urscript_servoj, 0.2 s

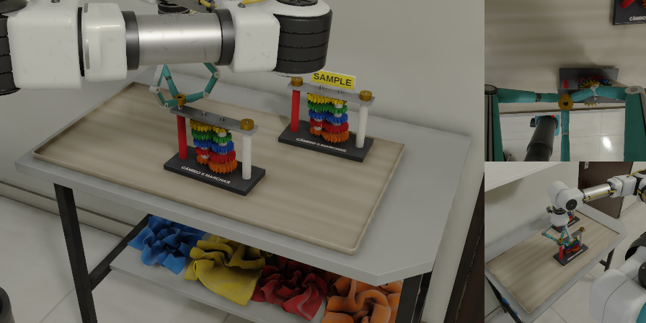R joints 89 48 -88 127 85 -91 -164, 492 -142 136, 0 0 -100, -46 -89 0, 22, tips 0 -16 167, 16 9 167, -15 9 167. Torso joints 289. Base. Camera -379 -822 739, 71 43 -55, 52 -85 0
servoj([1.5546, 0.8423, -1.5386, 2.2234, 1.4881, -1.5812, -2.8544])
rq_move(224)
set_thumb([0.000, -0.016, 0.167])
set_index([0.016, 0.009, 0.167])
set_middle([-0.015, 0.009, 0.167])
set_torso([0.289])
set_base([0.000, 0.000, 0.0000])

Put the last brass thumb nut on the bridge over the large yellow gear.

servoj([1.5432, 0.8419, -1.5458, 2.2234, 1.4726, -1.5733, -2.8537])
rq_move(245)
set_thumb([0.000, -0.011, 0.164])
set_index([0.009, 0.004, 0.163])
set_middle([-0.008, 0.005, 0.163])
set_base([0.000, 0.000, 0.0002])
